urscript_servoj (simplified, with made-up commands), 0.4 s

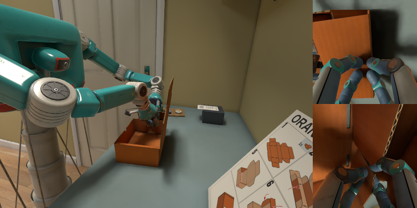R joints 59 0 -61 64 46 -57 18, 480 149 53, 26 47 -84, 56 64 53, 2, tips 0 -3 121, 17 0 121, 0 12 123, -9 0 121. L joints 29 48 -35 85 106 -65 -36, 456 214 70, 2 -79 -61, -65 45 -61, 14, tips 0 13 123, 13 0 123, 0 -14 123, -13 0 123. Torso joints 495. Base. Camera 605 -529 373, -16 94 -30, 98 18 2
right: servoj([1.0247, -0.0006, -1.0692, 1.1213, 0.8094, -1.0029, 0.3201])
right: rq_move(251)
right: set_thumb([0.000, -0.003, 0.121])
right: set_index([0.017, 0.000, 0.121])
right: set_middle([0.000, 0.012, 0.123])
right: set_ring([-0.009, 0.000, 0.121])
left: servoj([0.5086, 0.8456, -0.6177, 1.4850, 1.8508, -1.1334, -0.6214])
left: rq_move(228)
left: set_thumb([0.000, 0.013, 0.123])
left: set_index([0.013, 0.000, 0.123])
left: set_middle([0.000, -0.014, 0.123])
left: set_ring([-0.013, 0.000, 0.123])
set_torso([0.495])
set_base([0.000, 0.000, 0.0000])

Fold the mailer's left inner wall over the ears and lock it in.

right: servoj([1.0015, 0.0224, -1.0909, 1.1428, 0.8227, -0.9786, 0.2571])
right: rq_move(255)
right: set_thumb([0.000, 0.016, 0.105])
right: set_index([-0.014, 0.000, 0.099])
right: set_middle([-0.001, -0.023, 0.093])
right: set_ring([0.022, 0.000, 0.095])
left: servoj([0.4824, 0.8540, -0.6212, 1.5537, 1.8166, -1.0732, -0.5461])
left: rq_move(219)
left: set_thumb([0.000, 0.013, 0.124])
left: set_index([0.015, 0.000, 0.124])
left: set_middle([0.000, -0.018, 0.125])
set_base([0.000, 0.000, 0.0003])
